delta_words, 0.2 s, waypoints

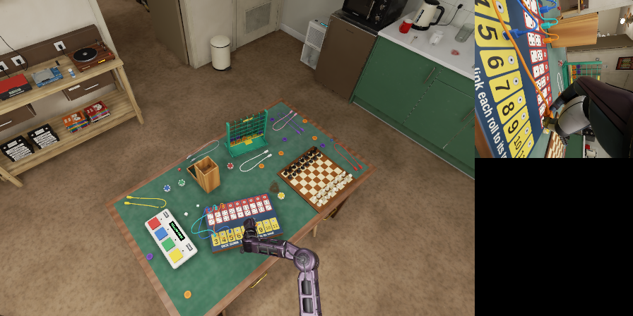R 91 1349 538, 53 77 35, -52 -4 86, 2, tips 12 28 104, 13 48 105, 6 37 53, -8 35 48, -18 35 43. Base. Camera 1472, 0 81 59, 100 0 0

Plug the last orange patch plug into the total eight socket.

R left 50 up 109 away 16 tipnear 3 cw 11 tipleft 24 close 1t501513496i502487495m500500500r500500500l500500499 B500500500
